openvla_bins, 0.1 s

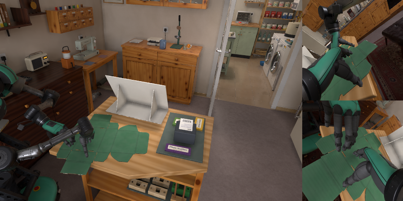R -346 254 1060, 0 92 40, -36 -37 85, 96, tips 15 -12 123, 21 106 124, 4 107 125, -13 107 122, -28 104 102. L -470 230 1052, 25 89 39, -92 9 38, 96, tips 15 12 123, 21 -105 125, 4 -106 125, -13 -107 122, -27 -102 104. Base. Camera 791, 3 -87 -49

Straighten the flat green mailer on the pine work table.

130 128 130 140 126 133 255 128 128 128 128 128 128 128 128 128 128 128 128 128 128 128 128 119 143 130 124 135 255 128 128 128 128 128 128 128 128 128 128 128 128 128 128 128 128 128 128
